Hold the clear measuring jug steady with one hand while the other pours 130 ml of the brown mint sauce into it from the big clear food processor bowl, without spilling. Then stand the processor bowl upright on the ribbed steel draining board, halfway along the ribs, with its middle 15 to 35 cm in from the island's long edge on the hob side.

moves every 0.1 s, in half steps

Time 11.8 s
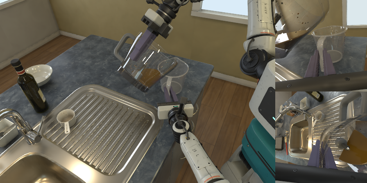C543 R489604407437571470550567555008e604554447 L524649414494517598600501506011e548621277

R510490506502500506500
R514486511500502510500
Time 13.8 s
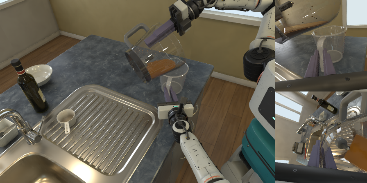C543 R502594415417542464525587543008e632580450 L524649414494517598600502506011e548621277

R508492502500500506500e512512497
R508492504500500506500
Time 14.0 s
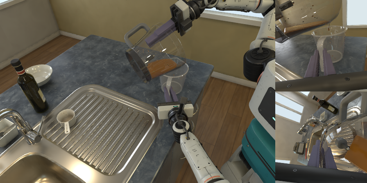C543 R503593416416541463524587542008e633581450 L524649414494517598600502506011e548621277

R508492504500500504500
R508492502500500504500
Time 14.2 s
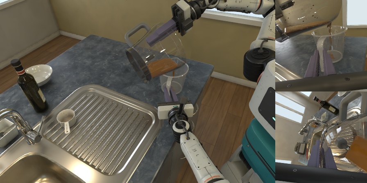C543 R504593416416539463523588542008e634583450 L524649414494517598600502506011e548621277

R506492502
R506492502500500504500
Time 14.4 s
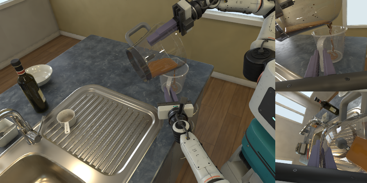C543 R504592416415538463522589541008e634584450 L524649414494517598600502506011e548621277

Re500518504
hold
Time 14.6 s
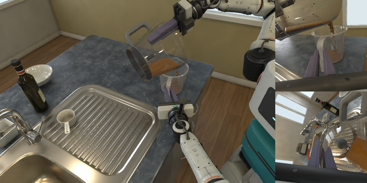C543 R505592417415537463521589540008e635586450 L524649414494517598600502506011e548621277

hold
R502496500502500502500
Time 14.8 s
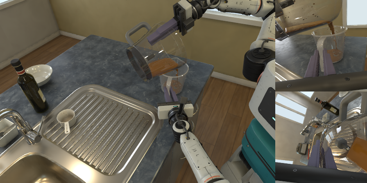C543 R505592417415537463521589540008e634586450 L524649414494517598600502506011e548621277

hold
hold
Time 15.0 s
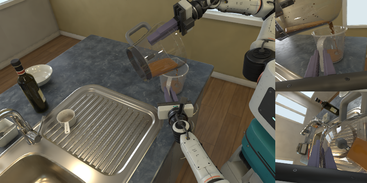C543 R505592417415537463521589540008e634586450 L524649414494517598600502506011e548621277

hold
hold
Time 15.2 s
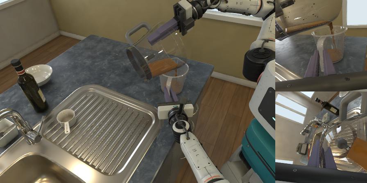C543 R505592417415537463521589540008e635586450 L524649414494517598600502506011e548621277

hold
hold
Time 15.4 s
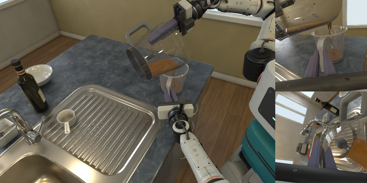C543 R505592417415537463521589540008e635586450 L524649414494517598600502506011e548621277

hold
hold
